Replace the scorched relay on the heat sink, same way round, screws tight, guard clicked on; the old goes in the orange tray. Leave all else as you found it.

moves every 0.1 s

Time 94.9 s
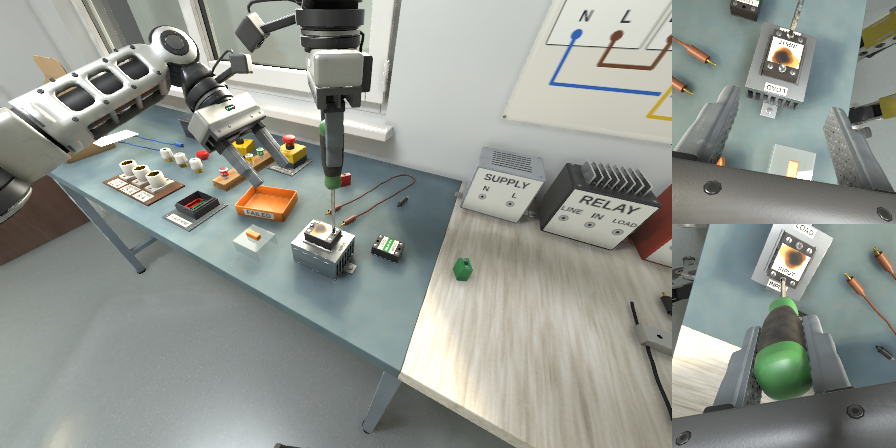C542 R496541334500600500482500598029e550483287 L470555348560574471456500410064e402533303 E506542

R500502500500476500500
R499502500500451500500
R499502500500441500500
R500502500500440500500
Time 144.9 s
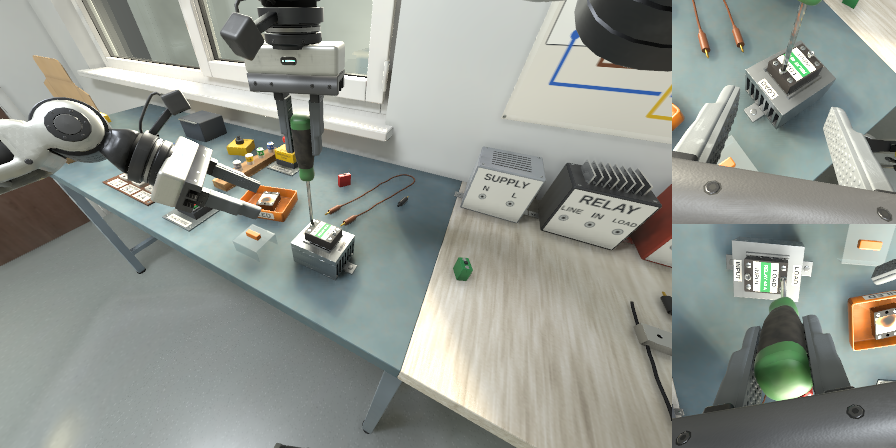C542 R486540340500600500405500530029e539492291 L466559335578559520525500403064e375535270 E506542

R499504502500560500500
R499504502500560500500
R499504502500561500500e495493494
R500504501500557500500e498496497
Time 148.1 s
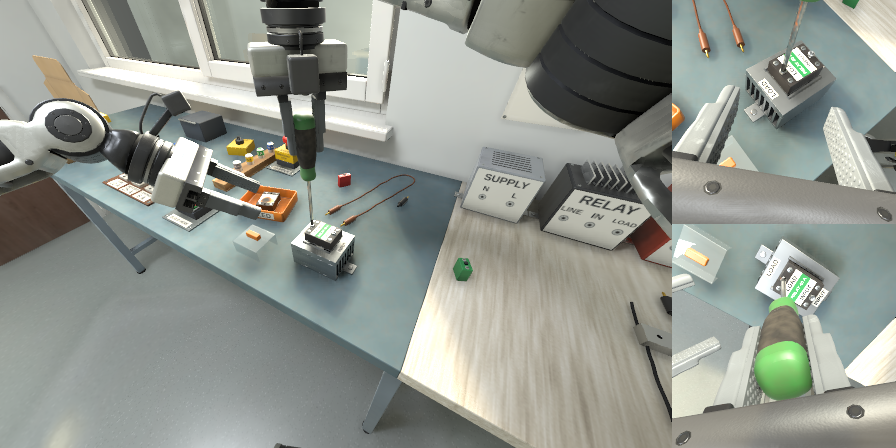C542 R487541340500600500596500527029e542502297 L466560335578559520525500403064e375535270 E506542

hold
hold
hold
R500504500500525500500
R500504500500549500500
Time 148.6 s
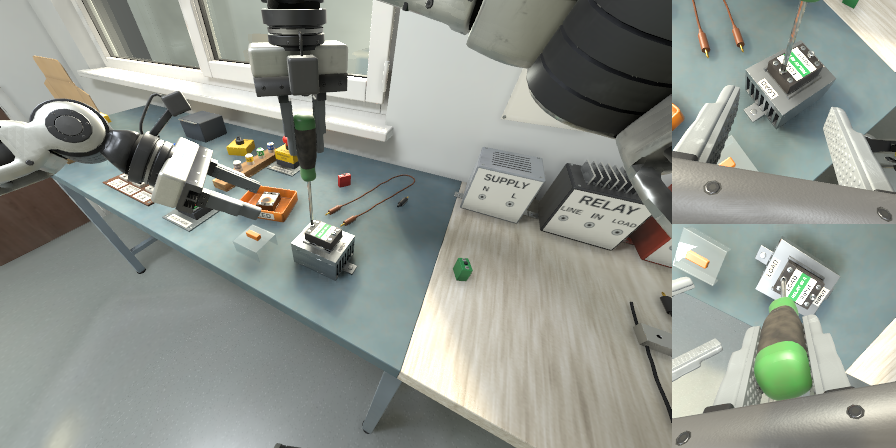C542 R487541340500600500599500515029e542502297 L466560335578559520525500403064e375535270 E506542

R500504499500559500500e501494498
R500504499500560500500
R500504499500560500500
R500504500499560500500
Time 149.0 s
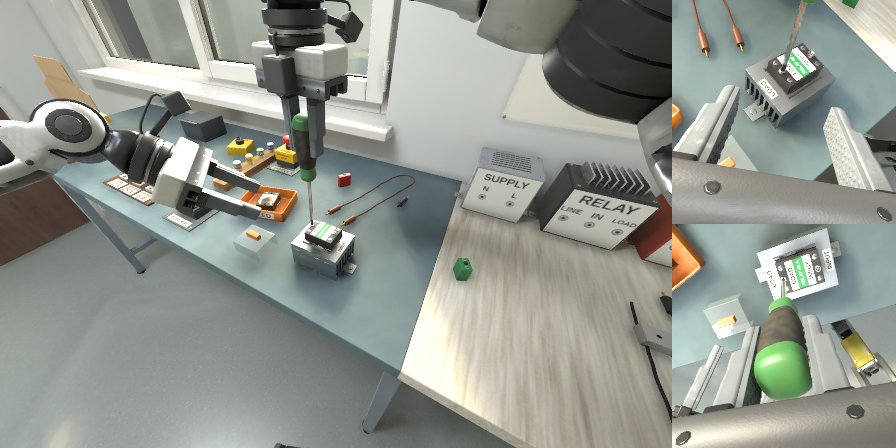C542 R487541340500600501576500435029e543500296 L466560335578559520525500403064e375535270 E506542

R499504500499561500500
R499504499500561500500
R498504499500560500500
R498504499500560500500e499493496
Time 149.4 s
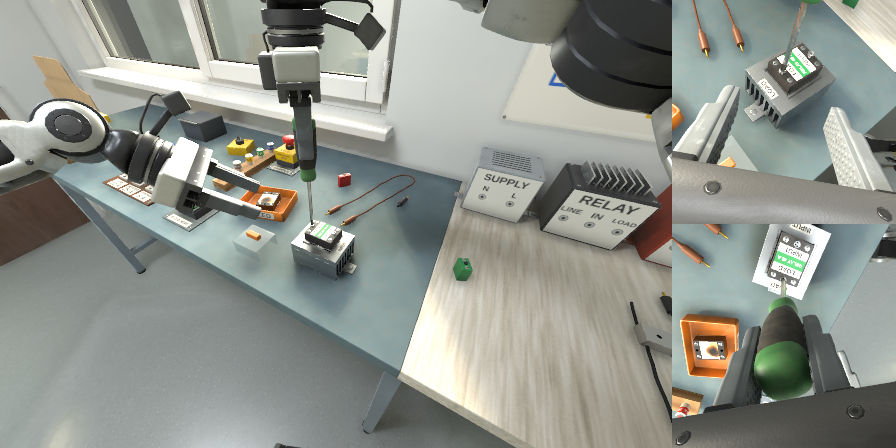C542 R487541340500600500498500400029e542498295 L466560335578559520525500403064e375535270 E506542

R498504500500560500500e498493496
R498504500500560500500e498494496
R498504500500560501500
R498504501500560500500
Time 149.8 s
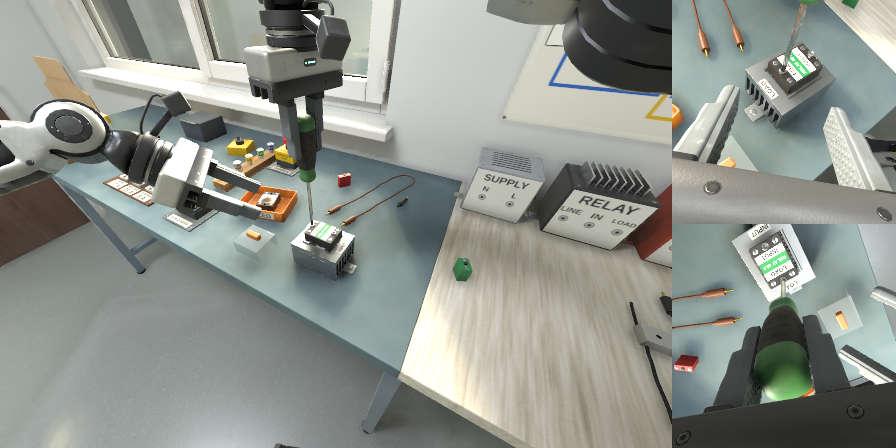C542 R486541339500600500422500437029e541495293 L466560335578559520525500403064e375535270 E506542

R498504501500561500500
R498504501500561500500
R499504501500560500500
R499504501500560500500
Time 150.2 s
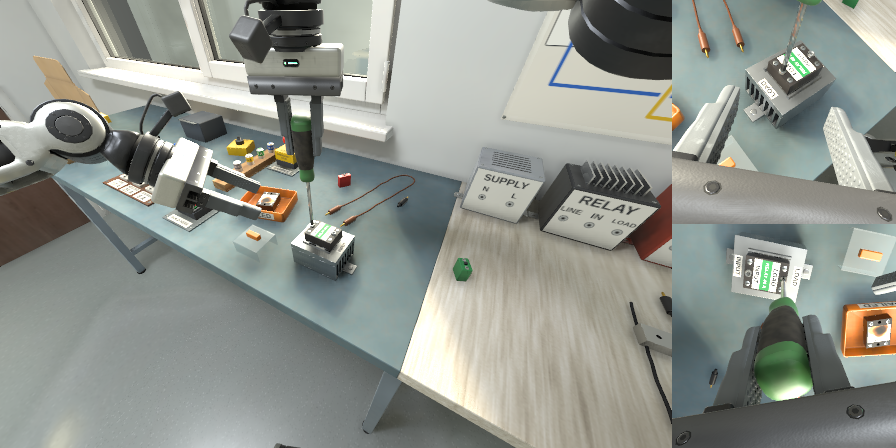C542 R486541340500600500402500520029e539493292 L466560335578559520525500403064e375535270 E506542

R499505501500560500500
R499503501500560500500e495493494
R499503502500560500500
R500503502500556500500
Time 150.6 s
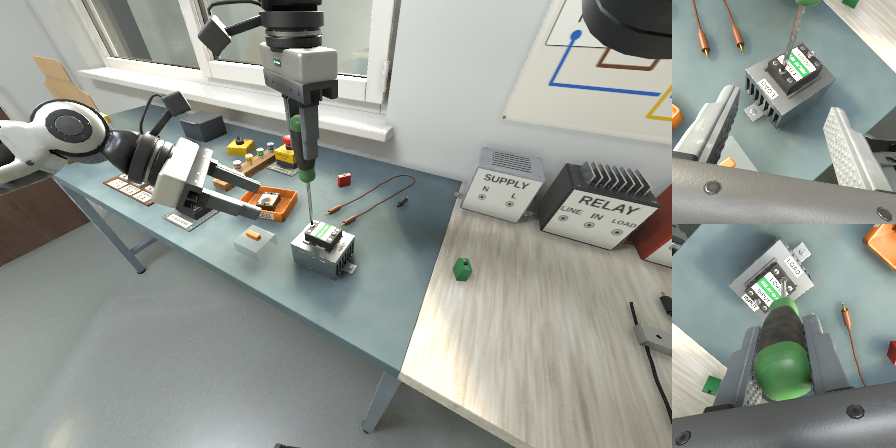C542 R486541340500600500452500588029e537491290 L466560335578559520525500403064e375535270 E506542

R500499501500536500500
R499495500501510500500
R499494500501479500500
R499496499500454500500
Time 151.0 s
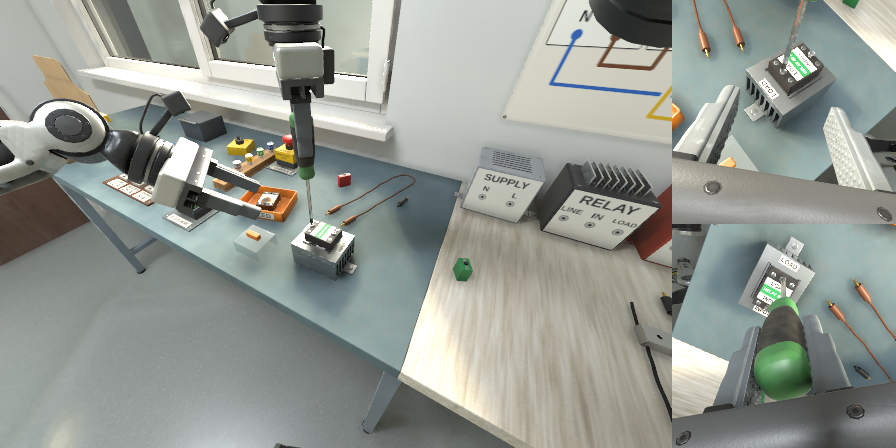C542 R486540340500600500468500595029e537490289 L466560335578559520525500403064e375535270 E506542

R500499499500443500500
R500500499500441500500
R500500499500441500500
R501500499500441500500
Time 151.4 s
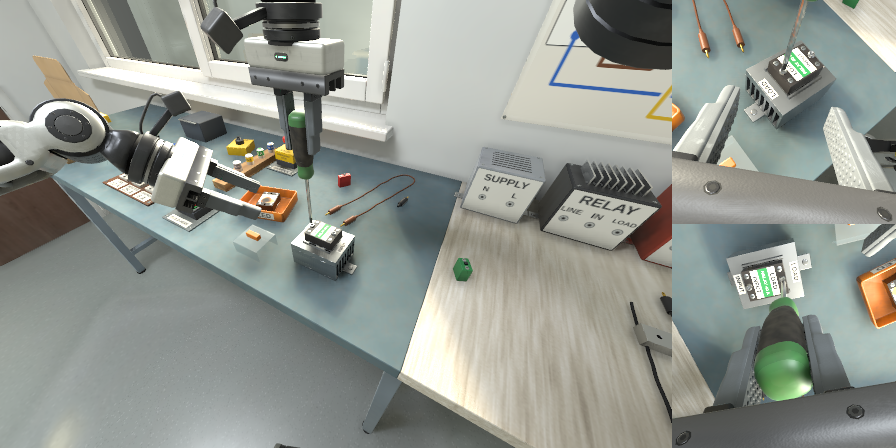C542 R486539340500600500408500538029e539492291 L466560335578559520525500403064e375535270 E506542

R501500499500441500500e504503502
R501500499500441500500
R501500499500441500500
R501500500500441500500
